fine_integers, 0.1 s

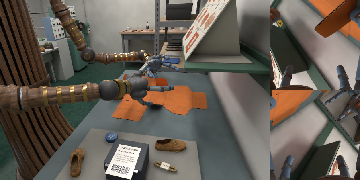R 753 -24 162, 50 84 -21, 10 19 98, 195, tips 0 -112 176, 104 0 179, 0 105 179, -104 0 179. L 790 256 114, 65 -73 -20, -12 17 -98, 190, tips 0 105 179, 104 0 179, 0 -104 179, -105 0 179. Base. Camera 856 -794 500, -22 87 -44, 97 23 -4
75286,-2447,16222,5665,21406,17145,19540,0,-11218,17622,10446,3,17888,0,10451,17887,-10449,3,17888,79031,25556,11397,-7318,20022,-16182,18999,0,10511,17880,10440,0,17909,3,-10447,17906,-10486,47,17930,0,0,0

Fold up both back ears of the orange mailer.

75256,-238,17377,5666,21163,17577,18595,0,-10018,17922,10492,2,17918,1,10496,17917,-10493,3,17918,78964,25146,11241,-7454,19907,-16502,18986,0,10480,17905,10466,1,17902,-1,-10465,17902,-10483,47,17935,-1,20,6
